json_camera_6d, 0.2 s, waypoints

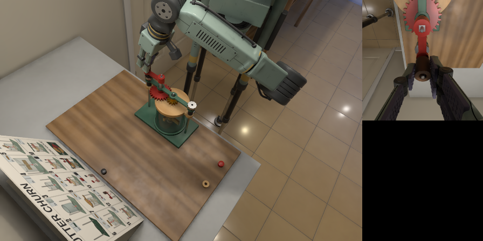R -108 -186 759, -33 35 88, -61 62 -48, 23. Base. Camera 807, 11 -54 -84
{"arm": {"position": [-0.108, -0.186, 0.759], "rotation": [0.715, 0.699, -0.006, -0.614, 0.624, -0.483], "gripper": 0.023}, "base": [0.000, 0.000, 0.000]}

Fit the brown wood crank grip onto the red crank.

{"arm": {"position": [-0.108, -0.182, 0.765], "rotation": [0.715, 0.699, -0.007, -0.614, 0.623, -0.485], "gripper": 0.036}, "base": [0.000, 0.000, 0.000]}
